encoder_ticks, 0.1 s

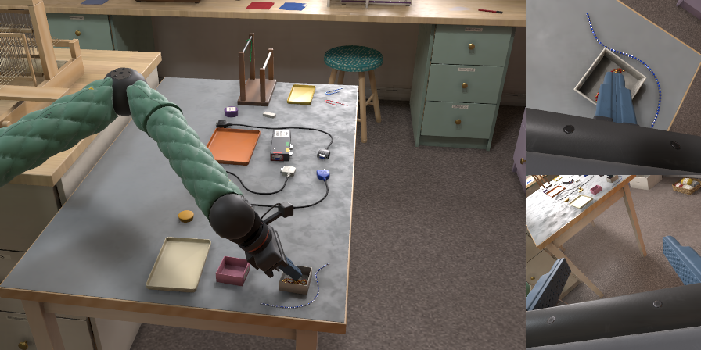R joints 43 25 -11 118 -76 87 -17, 651 -94 1019, -8 95 -30, 99 4 -14, 110. L joints 41 101 -49 113 57 -69 -99, 599 799 831, 34 50 -80, 83 -56 0, 0. Torso joints 463. Camera 1225 112 1653, -61 59 -53, 70 71 -2
2532,2330,1919,3395,1188,3037,1858,110,2514,3202,1489,3333,2701,1257,916,0,463

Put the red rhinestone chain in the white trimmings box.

2532,2330,1919,3395,1188,3037,1858,110,2514,3202,1489,3332,2701,1257,916,11,463
